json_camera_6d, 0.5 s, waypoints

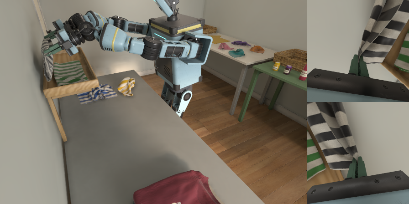R -615 -371 1058, -84 52 -15, -31 -68 -66, 3. L -487 -228 841, -84 52 -14, 31 69 66, 3. Base. Camera 1611, 0 -83 -56
{"right": {"position": [-0.615, -0.371, 1.058], "rotation": [0.446, 0.510, -0.736, -0.311, -0.683, -0.661], "gripper": 0.003}, "left": {"position": [-0.487, -0.228, 0.841], "rotation": [-0.437, -0.510, 0.741, 0.313, 0.686, 0.656], "gripper": 0.003}, "base": [0.000, 0.000, 0.000]}

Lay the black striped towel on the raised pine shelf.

{"right": {"position": [-0.606, -0.334, 1.088], "rotation": [0.447, 0.505, -0.739, -0.368, -0.649, -0.666], "gripper": 0.001}, "left": {"position": [-0.478, -0.192, 0.871], "rotation": [-0.438, -0.514, 0.737, 0.371, 0.644, 0.669], "gripper": 0.000}, "base": [0.000, 0.000, 0.000]}
